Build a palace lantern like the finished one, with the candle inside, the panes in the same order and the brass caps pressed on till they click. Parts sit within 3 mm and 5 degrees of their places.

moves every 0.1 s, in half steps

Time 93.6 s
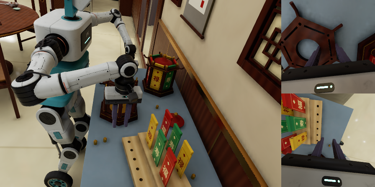C535 R497642396500600500403500476035e427595376 L501707585500600500599500511057e463601637

L500500500500500500490
L500500500500500500490
L500490500500500500490
L500460500
L500428496
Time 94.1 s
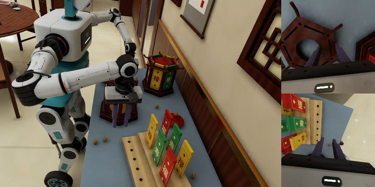C535 R497642396500600500403500476035e427595376 L501701585501600500599499511057e462600638

L501408483
L502402473
L504402467
L504404467
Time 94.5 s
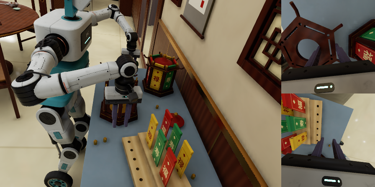C535 R497642396500600500403500476035e427595376 L502680579501600500599499511057e460594639

L504404467e514462485
L504404467e512458486
L504404467e513460483
L504406467e515460479
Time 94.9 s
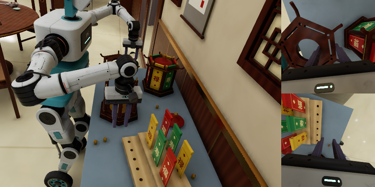C535 R497642396500600500403500476035e427595376 L502659572501600500599499511057e462586636

L503410466e518460475
L503420459e522460471
L506446440500502500500
L511470421
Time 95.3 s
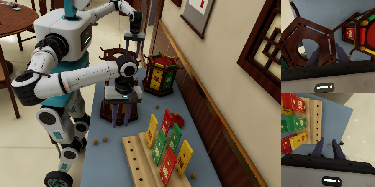C535 R497642396500600500403500476035e427595376 L504645561501600501599499511057e468577629

L512486407
L510490401499502503500
L510492401e550478416
L512492400498502501500e542478414
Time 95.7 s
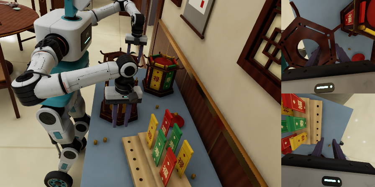C535 R497642396500600500403500476035e427595376 L507643539500600501600500510057e480572611

L512492400e538486412
L510492401e533490411
L510492401498502501500e526492407
L512490400
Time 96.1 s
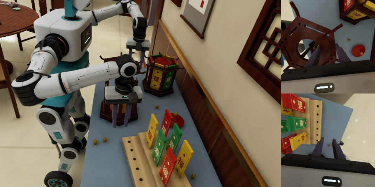C535 R497642396500600500403500476035e427595376 L509641517500600501600500509057e488569591

L512490400497502499500
L510496403
L509506413500502500500
L509518429
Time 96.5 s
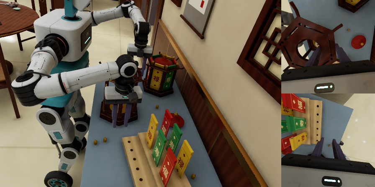C535 R497642396500600500403500476035e427595376 L512642497500600501600500508057e491571570

L506528455
L502530480
L501516495
hold
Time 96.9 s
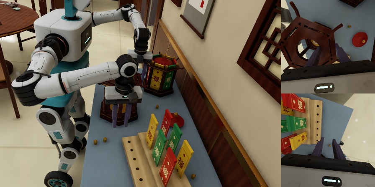C535 R497642396500600500403500476035e427595376 L512647492501600501600499508057e491574564

hold
L499498503499500503500
L500500504
L501504506499500503500
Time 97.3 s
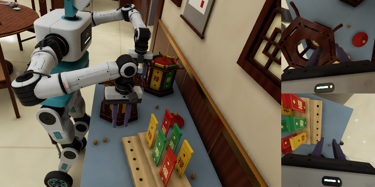C535 R497642396500600500403500476035e427595376 L513647493500600500600500508057e492574564

L500506504
L499508503499502503500
L498510501
L500510500
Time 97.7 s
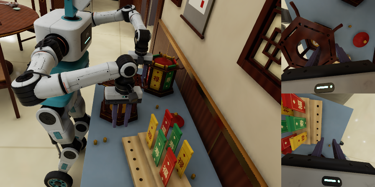C535 R497642396500600500403500476035e427595376 L513649493500600500600500507057e492575565

L500508500
L500508500
L500510500
L500510500
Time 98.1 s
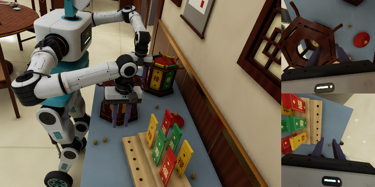C535 R497642396500600500403500476035e427595376 L513652493500600500600500507057e493577565

L498510501
L498510501
L498510501
L500508500
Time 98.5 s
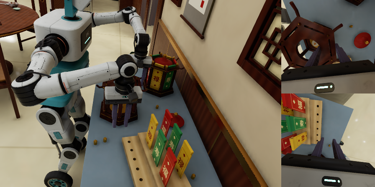C535 R497642396500600500403500476035e427595376 L513654493500600500600500507057e493578565

L500504500
hold
hold
L498504501500500500515
hold
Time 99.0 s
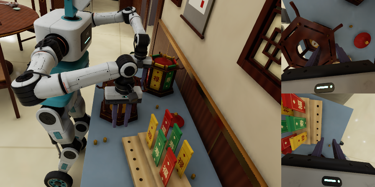C535 R497642396500600500403500476035e427595376 L513655493500600500600500507057e493578565

L500502500
hold
hold
hold
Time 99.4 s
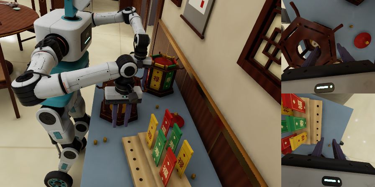C535 R497642396500600500403500476035e427595376 L513655493500600500600500507072e493578565

L500490500
L500460500
L499434505
L494434522
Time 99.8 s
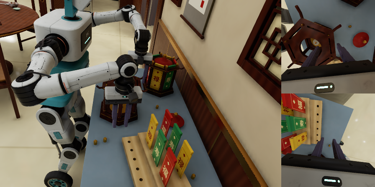C535 R497642396500600500403500476035e427595376 L513647493500600500600500507072e492575565

L486450543500498500500e489464544
L477476570500496500500
L469498593501494502500
L469510607501494502500
